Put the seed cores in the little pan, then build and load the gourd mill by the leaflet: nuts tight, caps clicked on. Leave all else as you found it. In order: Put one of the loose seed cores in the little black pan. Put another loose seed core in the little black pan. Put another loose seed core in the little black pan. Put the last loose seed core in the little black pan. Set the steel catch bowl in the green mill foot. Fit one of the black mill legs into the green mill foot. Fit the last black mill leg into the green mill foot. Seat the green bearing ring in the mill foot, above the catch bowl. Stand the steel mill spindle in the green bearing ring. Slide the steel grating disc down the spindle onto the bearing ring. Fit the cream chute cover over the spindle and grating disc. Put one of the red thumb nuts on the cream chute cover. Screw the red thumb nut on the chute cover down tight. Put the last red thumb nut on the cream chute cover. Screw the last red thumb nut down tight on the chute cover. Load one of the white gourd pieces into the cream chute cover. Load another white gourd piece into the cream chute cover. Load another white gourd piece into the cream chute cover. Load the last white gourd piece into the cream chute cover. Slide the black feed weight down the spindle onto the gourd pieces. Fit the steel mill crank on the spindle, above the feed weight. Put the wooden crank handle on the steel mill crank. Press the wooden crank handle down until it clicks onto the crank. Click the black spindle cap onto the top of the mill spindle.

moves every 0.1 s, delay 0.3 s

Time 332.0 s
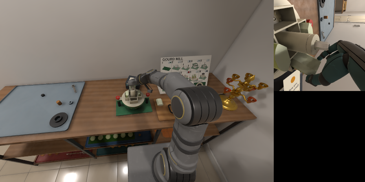C547 R489623381492575565401501487027t513512605i513565605m506537555e533552287 E494547

R500505499479500497500
R501505501478500497500
R500505502478500497500
R501505503478500497500
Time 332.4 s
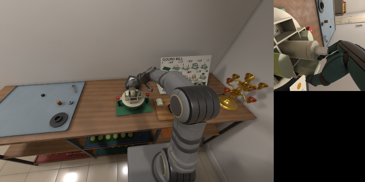C547 R489624378492585552401500486027t513512605i513565605m506537555e532553289 E494547

R501506504480500497500
R501508503485500498500e492514521
R500509502491500499500
R500507500
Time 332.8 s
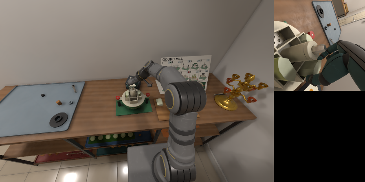C547 R489627378496596528401500486026t513512605i513565605m506537555e531557298 E494547

R500503500498500500500
hold
hold
hold
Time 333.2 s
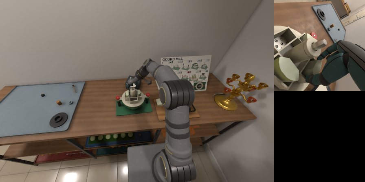C547 R490630378498599515401500486026t513512605i513565605m506537555e529561304 E494547

Rt501504500i500497500
R501499500t500501500i500499500
Rt500499500i500501500
Rt500498500i500501500
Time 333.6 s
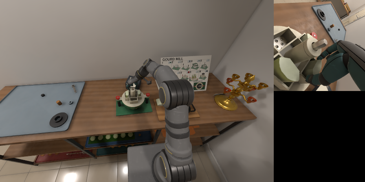C547 R489630378498599514401500486026t513512605i513565605m506537555e528561304 E494547

Rt500498500i500502500
Rt500497500i500503500
R500499500t500496500i500505500m500500502
Rt500497500m500500505
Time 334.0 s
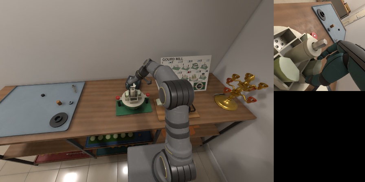C547 R490630378498599514401500486029t513510605i513566605m506537555e528561304 E494547

hold
R501496500m500500505
R501489499
R501481498
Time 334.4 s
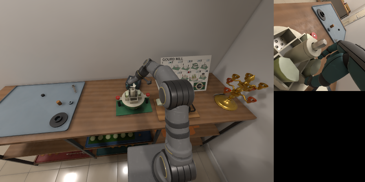C547 R489629378498599514401500486035t513507605i513571605m506537558e528561304 E494547

R501476497
R501478497
R501486498
hold
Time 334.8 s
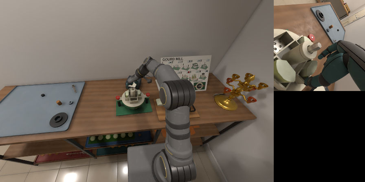C547 R490625377498599514401500486035t513506605i513571605m506537562e529560303 E494547

hold
hold
R512490500502500500500
R524481499505500501500
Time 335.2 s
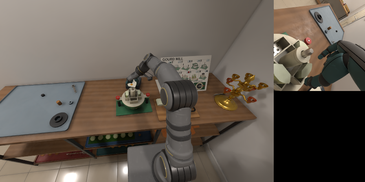C547 R490621377498599514401500486035t513506605i513571605m506537562e529559301 E494547

R539473498508501501500
R549472497510501502500
R557480494512501502500
R560490491513501502500
R556498488512501501500
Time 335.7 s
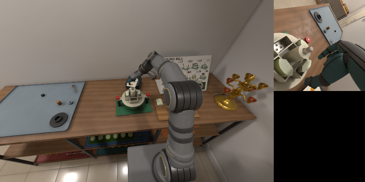C547 R496616377497598519401500486035t513506605i513572605m506537562e531557298 E494547

R546500489510501501500
R529500492507501500500
R514500496
R504500499501500500500
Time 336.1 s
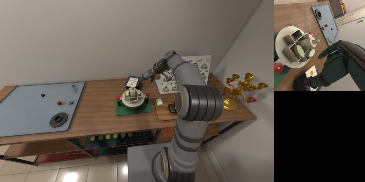C547 R516611374495594533401499487035t513506605i513572605m506537562e536552289 E494547

hold
hold
hold
R501501500
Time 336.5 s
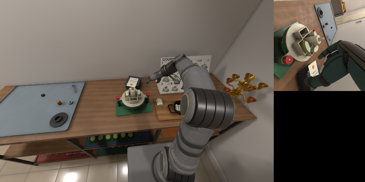C547 R523611372495592539401500488035t513506605i513572605m506537562e537551285 E494547

R502504500499500500500
R505508499498500500500
R507514498497501500500
R509518497497501500500e507502504
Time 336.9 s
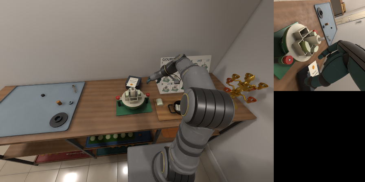C547 R523611372495592539401499488035t513506605i513572605m506537562e537551285 E494547

R511523495496501500500e510502504
R513526493496501500500e513502504
R514529490495501501500e515503504
R515530489496501502500e517503503
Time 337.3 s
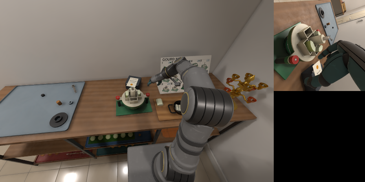C547 R525616372495593536401499489035t513506605i513572605m506537562e538552286 E494547

R515530486496501503500e520504502
R514528485496501503500e522504499
R513526483497501503500e524504496
R511522483499501504500e526504493
